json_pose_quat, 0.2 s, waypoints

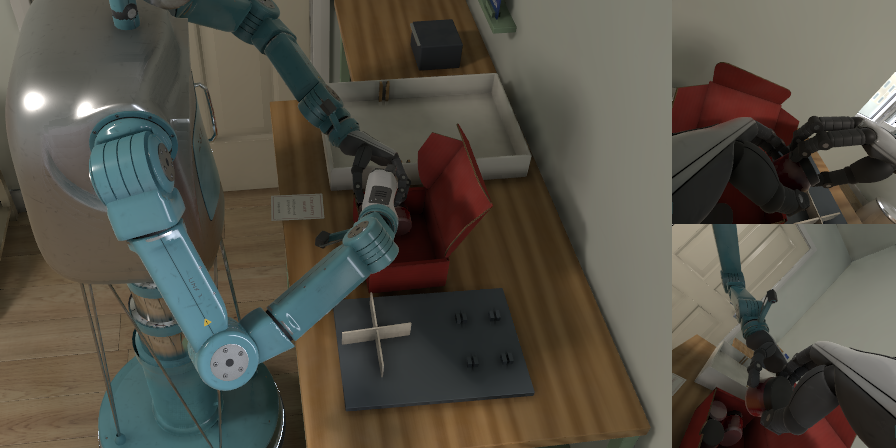R 436 -64 1012, 20 56 -81, 29 75 59, 46, tips 15 15 124, 21 76 125, 4 76 125. L 442 -41 996, -8 -92 -38, -99 3 13, 54, tips 15 -9 125, 21 -77 125, 3 -78 125. Base. Camera 206 -1073 2049, 10 68 -73, 99 -13 1
{"right": {"position": [0.436, -0.064, 1.012], "rotation": [0.048, 0.171, 0.935, 0.307], "gripper": 0.046, "thumb": [0.015, 0.015, 0.124], "index": [0.021, 0.076, 0.125], "middle": [0.004, 0.076, 0.125]}, "left": {"position": [0.442, -0.041, 0.996], "rotation": [0.437, 0.602, -0.571, 0.348], "gripper": 0.054, "thumb": [0.015, -0.009, 0.125], "index": [0.021, -0.077, 0.125], "middle": [0.003, -0.078, 0.125]}, "base": [0.000, 0.000, 0.000]}

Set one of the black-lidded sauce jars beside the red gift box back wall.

{"right": {"position": [0.436, -0.064, 1.013], "gripper": 0.031, "thumb": [0.016, 0.032, 0.121], "index": [0.020, 0.066, 0.124], "middle": [0.004, 0.069, 0.124]}, "left": {"position": [0.442, -0.040, 0.996], "gripper": 0.067, "thumb": [0.015, -0.005, 0.125], "index": [0.021, -0.087, 0.125], "middle": [0.003, -0.087, 0.125]}}
